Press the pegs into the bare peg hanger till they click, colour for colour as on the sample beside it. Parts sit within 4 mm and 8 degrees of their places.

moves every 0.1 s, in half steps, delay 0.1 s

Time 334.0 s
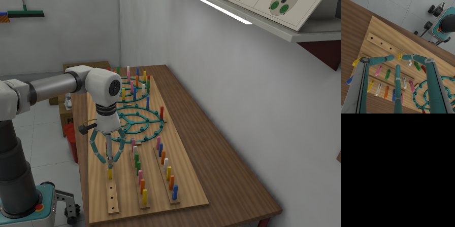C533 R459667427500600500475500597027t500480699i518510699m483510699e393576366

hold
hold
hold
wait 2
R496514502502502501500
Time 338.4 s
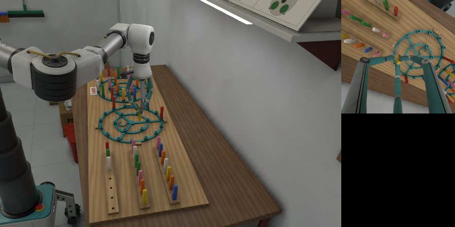C533 R479651492499600500477500597016t500480699i511505698m490504699e432582414

R541496644e529492644
R541496644501498498500
R540496642
R535498627
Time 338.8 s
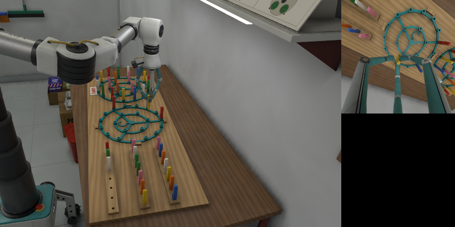C533 R486651515499600500476500597016t500480699i511505698m490504699e438581438

R529498605
R519500578
R513500556
R508500537
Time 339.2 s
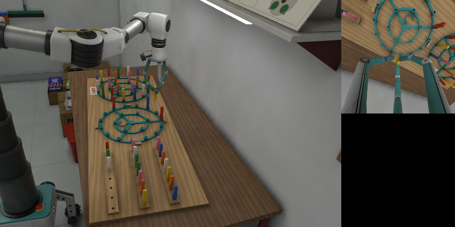C533 R492651533499600500476500597016t500480699i511505698m490504699e438580459

R505500526
hold
R499500506499500497500
hold
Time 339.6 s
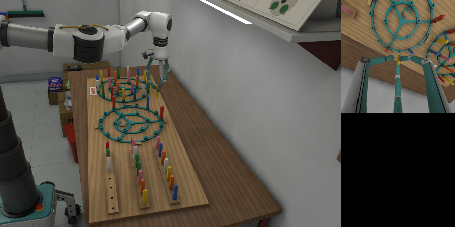C533 R494652538499600500476500597016t500480699i511505698m490504699e437579465

R497498501
hold
hold
hold
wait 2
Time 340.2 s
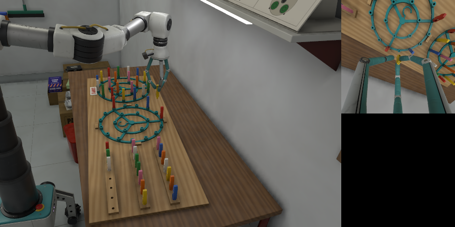C533 R494652538500600500476500597016t500480699i511505698m490504699e437579465

R496528507497494501500
R495558509495490501500
R494582510
R496586507
R496572502e489530519
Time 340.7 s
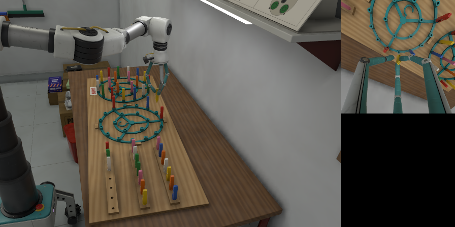C533 R494659539499600498472502596016t500480699i511505698m490504699e435582469

R496554500
R497536501
R497528501
R497522501
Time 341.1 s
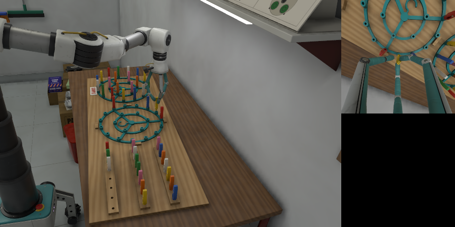C533 R494669539499600498471502596016t500480699i511505698m490504699e434587471

R497516501
hold
hold
R495500501
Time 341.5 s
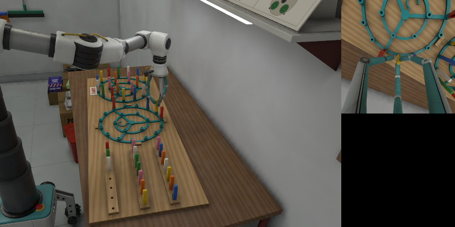C533 R494672539499600498471502596016t500480699i511505698m490504699e433588472

hold
hold
hold
R497498501i497499499m503500499
Ri500500501m500500501
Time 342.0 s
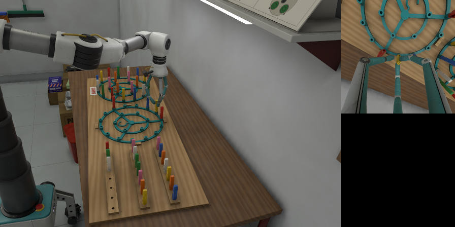C533 R494673539500600498472502596016t500480699i511505698m490504698e433588472

Rt500499500i501501500m499501500
Rt500498500i501501500m499501500
R497496501t500497500i502501499m498501499
R497494501t500499500i501501500
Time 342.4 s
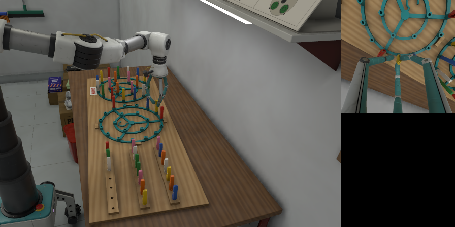C533 R494673539499600498471502596018t500479699i513505699m489504699e433588472

R497482501t500502500i502502500m498502500
R496472502i503503501m495504501
R495464504i504503501m495504501
R493462505i503503501
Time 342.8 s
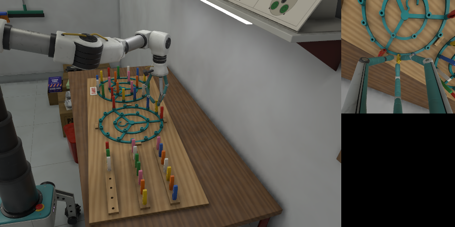C533 R494671539500600498472502596022t500479699i515507699m486507699e434588472

R494472503m499502500
hold
Rm500501500
hold
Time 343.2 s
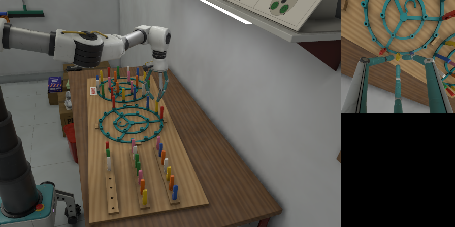C533 R493667540500600498471502596027t500480699i518510700m483510699e434586471

R497496501
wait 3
Rt500504501i494497500m505497500
hold
Rt500504501i494497500
